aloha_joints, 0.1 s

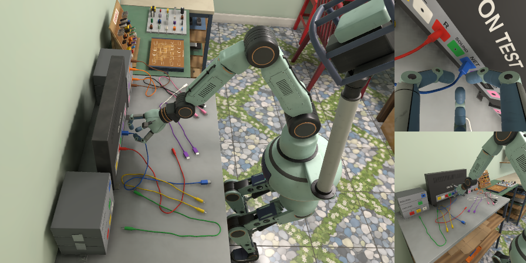R joints 2 20 116 -1 -18 69, 602 -20 88, 77 -2 -63, 21 -94 29, 22, tips 0 -19 133, 16 10 133, -17 10 133. Torso joints 171. Base. Camera 481 931 1123, -9 -68 -73, -100 4 9
[0.032, 0.352, 2.025, -0.012, -0.313, 1.206, 0.16, 0.000, -0.019, 0.133, 0.016, 0.010, 0.133, -0.017, 0.010, 0.133, 0.171, 0.000, 0.000, 0.000]

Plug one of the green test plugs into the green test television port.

[-0.010, 0.288, 2.092, 0.149, -0.349, 1.104, 0.16, 0.000, -0.019, 0.133, 0.016, 0.009, 0.132, -0.017, 0.009, 0.132, 0.171, 0.000, 0.000, 0.000]
